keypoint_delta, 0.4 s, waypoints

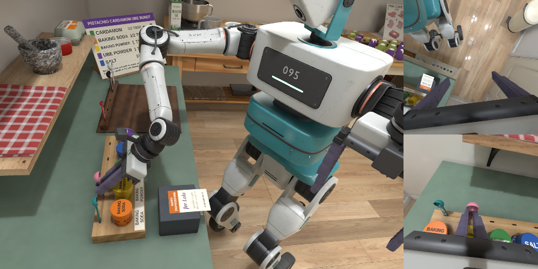R -217 603 488, -66 74 -12, -19 0 98, 13. L 304 353 273, 0 100 0, 64 0 -76, 128. Base. Camera 684, 7 62 78, 99 -11 0

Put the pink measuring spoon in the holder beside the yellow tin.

R499502499503501487498501514 L500500500 B500500500
